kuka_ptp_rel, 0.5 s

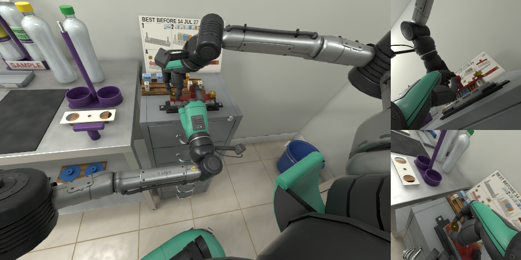R joints 124 69 -111 121 69 -59 49, 525 -212 923, 1 0 -100, 98 19 1, 10, tips 15 29 125, 16 63 126, 6 45 70, -10 41 63, -21 41 56. L joints 76 -12 -106 86 -35 -90 103, 474 -256 895, 86 -25 -45, -44 10 -89, 0, tips 32 -78 94, 29 -110 121, 6 -40 64, -10 -37 59, -22 -38 55. Torso joints 183. Base. Head -31 40. Camera 158 -43 1223, 51 -40 -76, -50 -86 10

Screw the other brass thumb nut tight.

R: GRIP(14.3)
R: SET_thumb({thumb_x -13.2, thumb_y -9.5, thumb_z 2.4})
R: SET_index({index_x 8.8, index_y 9.2, index_z 2.2})
